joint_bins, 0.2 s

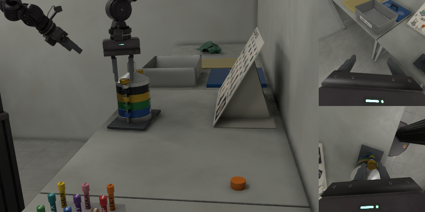R joints 61 58 -95 129 -75 -31 104, 277 -188 171, 0 0 -100, -80 59 0, 36. L joints -17 87 -46 134 21 -37 -114, 375 257 211, 70 -12 -70, -17 -99 0, 95. Torso joints 904. Base. Camera -447 -1127 438, 65 70 -30, 72 -69 -5

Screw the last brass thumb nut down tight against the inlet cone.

136 126 119 128 130 128 47 84 128 128 128 128 128 128 128 219 128 128 128 128
